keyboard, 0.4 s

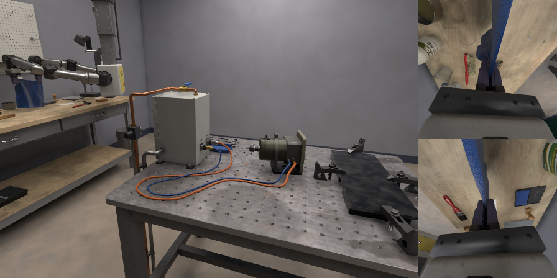R -1493 198 2243, 0 100 0, -94 0 35, 4. L -1564 192 2054, 0 100 0, 94 0 -35, 3. Base. Camera 443, 0 31 95, 100 0 0

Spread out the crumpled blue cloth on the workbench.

R> x4 L> x3
